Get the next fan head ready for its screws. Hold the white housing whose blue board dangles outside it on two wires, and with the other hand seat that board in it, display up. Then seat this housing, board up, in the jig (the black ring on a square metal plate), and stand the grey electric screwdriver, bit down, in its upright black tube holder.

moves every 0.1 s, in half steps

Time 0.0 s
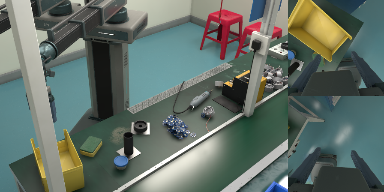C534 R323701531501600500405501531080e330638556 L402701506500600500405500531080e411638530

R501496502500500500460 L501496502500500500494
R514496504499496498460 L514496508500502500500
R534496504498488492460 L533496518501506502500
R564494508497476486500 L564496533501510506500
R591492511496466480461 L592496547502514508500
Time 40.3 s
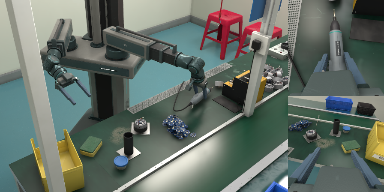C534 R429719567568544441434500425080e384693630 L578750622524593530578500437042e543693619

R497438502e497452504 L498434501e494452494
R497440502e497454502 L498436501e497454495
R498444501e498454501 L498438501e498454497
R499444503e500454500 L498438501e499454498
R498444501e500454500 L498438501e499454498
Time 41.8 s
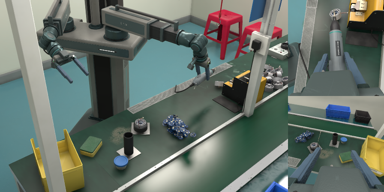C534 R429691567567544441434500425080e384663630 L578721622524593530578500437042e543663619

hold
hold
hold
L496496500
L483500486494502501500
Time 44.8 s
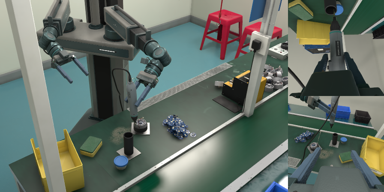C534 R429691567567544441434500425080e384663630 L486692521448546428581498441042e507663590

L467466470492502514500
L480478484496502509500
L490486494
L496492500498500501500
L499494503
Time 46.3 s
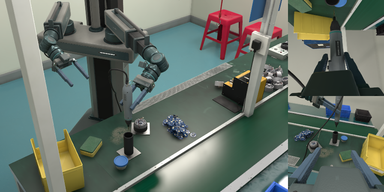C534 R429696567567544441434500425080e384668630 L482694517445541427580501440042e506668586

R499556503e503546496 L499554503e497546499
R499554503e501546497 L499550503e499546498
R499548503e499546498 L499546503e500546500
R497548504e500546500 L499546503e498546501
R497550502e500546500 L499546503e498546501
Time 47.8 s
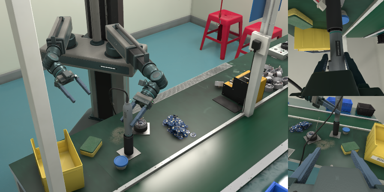C534 R429717567567544441434500425080e384689630 L482715518445541427580501440042e506689586

hold
hold
L500494504
L498494505
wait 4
L499496503
R499498503
R499500503 L499498503
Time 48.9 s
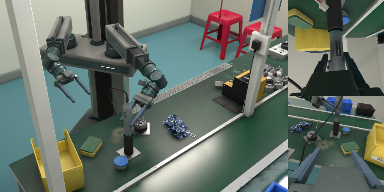C534 R429717567567544441434500425080e384689630 L482716518445541427580501440042e505689587

R499502503 L499500503
R499504503e500508500 L499502503e501508502
R499504503e500508500 L499502503e500508500
R499506503e500510500 L499502503e500510500
R498504501e500508500 L499502503e500508500
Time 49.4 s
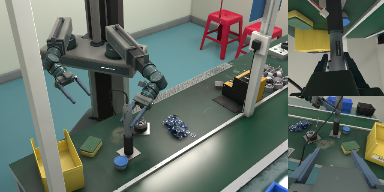C534 R429719567567544441434500425080e384691630 L482717518445541427580501440042e505691587

R499506503e500510500 L499504503e500510500
R499506503e500510500 L499504503e500510500
R499508503e500512500 L499504503e500512500
R498508501e500512500 L499504503e500512500
R499508503e500512500 L499506503e500512500
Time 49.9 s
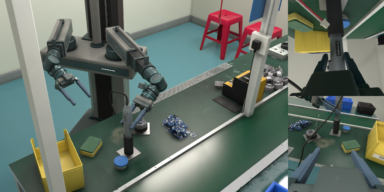C534 R429721567567544441434500425080e385694630 L482720518445541427580501440042e505694587

R499508503e498512501 L499506503e500512500
R499508503e500512500 L499506503e500512500
R498508501e500512500 L499504503e500512500
R499508503e500510500 L499504503e500510500
R497506504e498510501 L499504503e500510500
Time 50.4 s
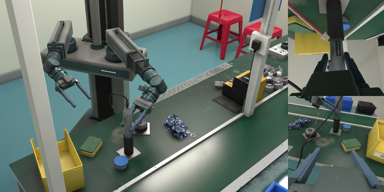C534 R429724567567544441434500425080e385696630 L482722518445541427580501440042e505696587

R499506503e498510501 L499504503e500510500
R499506503e500510500 L499504503e500510500
R499506503e500510500 L499504503e500510500
R499504503e500508500 L499502503e500508500
R498504501e500506500 L499500503e500506500
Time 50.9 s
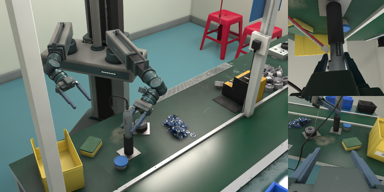C534 R429726567567544441434500425080e384699630 L482724518445541427580501440042e505699587

R499496503e500498500 L499494503e500498500
hold
R499494503
hold
hold
L499496503500500500528
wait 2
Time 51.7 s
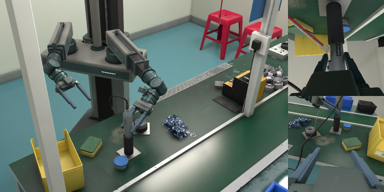C534 R429726567567544441434500425080e384698630 L482724518445541427580501440042e505698586

hold
hold
hold
hold
hold
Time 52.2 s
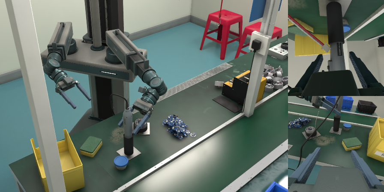C534 R429726567567544441434500425080e384698630 L482724518445541427580501440070e505698587

L501496506
L508492514498500501500
L518486529496500505500
L530478543492500507500
L539474554490500508500
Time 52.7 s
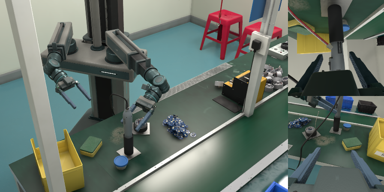C534 R429726567567544441434500425080e384698630 L486722523444538426580501440070e509698592

L541472557490500508500
L536474553490500506500
L528478542491500505500
L517484527495500503500
L510492513
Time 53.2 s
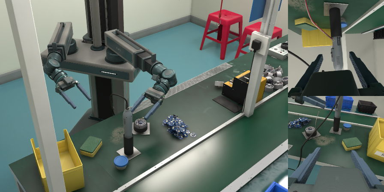C534 R429726567567544441434500425080e384698630 L494717535443529423580501440070e516698603

hold
hold
hold
L498496501
hold
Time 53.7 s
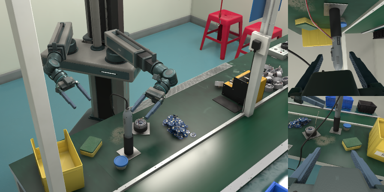C534 R429726567567544441434500425080e384698630 L495717535443529423580501440070e516698604

hold
hold
hold
hold
hold
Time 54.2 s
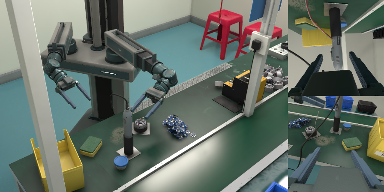C534 R429726567567544441434500425080e384698630 L495717535443529423580501440070e516698604

done
